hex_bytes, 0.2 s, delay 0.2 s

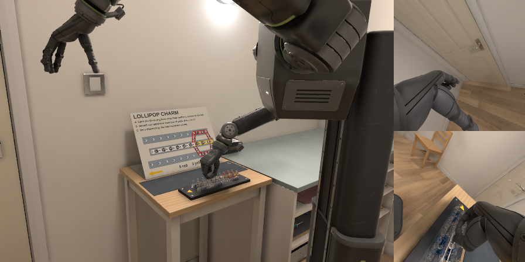R 58 425 986, 0 100 0, -82 0 -57, 0, tips 14 35 91, 16 44 93, 5 37 53, -8 36 47, -18 35 43. L -281 5 635, 0 100 0, 100 0 -8, 81, tips 13 10 103, 18 -89 104, 3 -89 105, -11 -90 102, -24 -88 86. Base. Camera 466, 0 23 97, 100 -1 0

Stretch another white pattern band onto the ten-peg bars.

7CE7FF7F47F17F9930FFF800800800800800800800800800800800800800800800800800800800800800000800800800800800800800800800800800800800800800800800800
